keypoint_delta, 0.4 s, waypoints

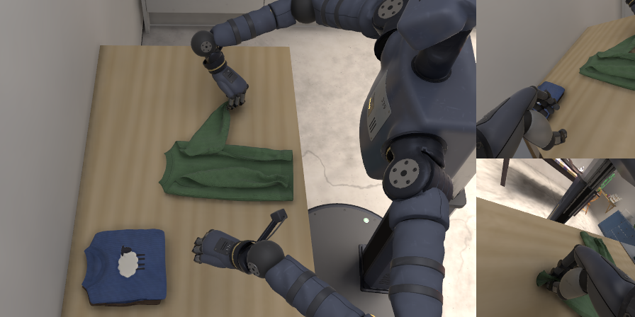R 45 1311 1056, 0 100 1, 84 1 -55, 0, tips 15 33 125, 21 48 125, 4 48 126, -13 47 122, -28 49 109. L 9 1164 491, 0 99 14, 88 7 -47, 40, tips 15 -20 124, 21 -75 126, 4 -74 125, -13 -75 121, -27 -77 109. Base. Camera 1327, 4 84 54, 100 -4 0

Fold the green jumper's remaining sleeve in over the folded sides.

R500495499505501497497500502t503531488i498486494m501492496r500500500l500500500 L500500500504500498496500502t500500500i500500500m500500500r500500500l500500500 B500500500
